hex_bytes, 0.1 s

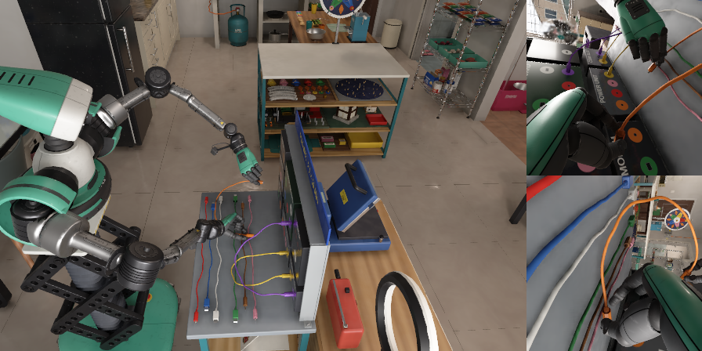R -56 1038 935, 77 64 4, -5 -1 100, 9, tips 15 29 125, 15 64 126, 7 44 74, -10 40 66, -21 39 59. L -7 903 1095, 58 81 3, -7 1 100, 2, tips 15 -34 124, 16 -58 126, 7 -45 65, -10 -43 57, -21 -41 52. Base. Camera 1840, 1 62 78, 100 -2 0

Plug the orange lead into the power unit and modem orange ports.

81180F8158597E7848E5A800800800800800800800800800800800800800800800800800800800800800FFF800800800800800800800800800800800800800800800800800800
